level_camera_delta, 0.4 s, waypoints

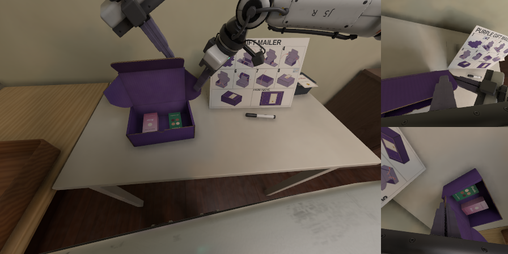R 29 278 412, -38 89 26, -56 0 -83, 2. L -63 168 409, 41 85 32, 87 -47 14, 0. Base. Camera 1235, 0 78 62, 100 0 0

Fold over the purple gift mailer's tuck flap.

R500498501498501499498 L510550470491505499500 B500500499
